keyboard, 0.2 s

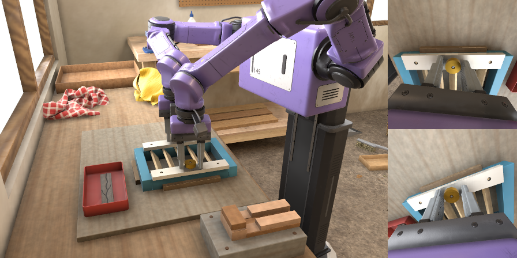R -54 436 886, 0 100 1, 100 0 8, 37. L -12 437 737, 0 100 0, -100 0 -8, 37. Base. Camera 1309, 0 42 91, 100 1 0

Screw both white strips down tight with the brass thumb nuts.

R> q25 L> r1 q25
